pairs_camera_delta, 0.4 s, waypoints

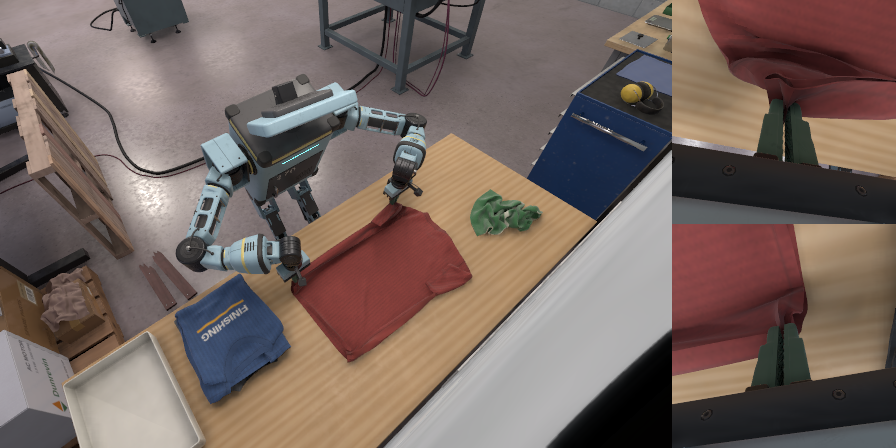R -147 200 1258, -1 56 83, -77 52 -36, 3. L 239 -97 1426, -5 51 86, -77 53 -36, 5. Base. Camera 1207, -3 -60 -80

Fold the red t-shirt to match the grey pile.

R: position x=+17 y=+21 z=-7 rotation rx=+7.2 ry=-4.9 rz=+3.4 grip=+2 | L: position x=+23 y=+27 z=-8 rotation rx=+4.4 ry=-3.0 rz=+2.1 grip=-5 | base forward=+0 left=+0 turn_left=+0.0
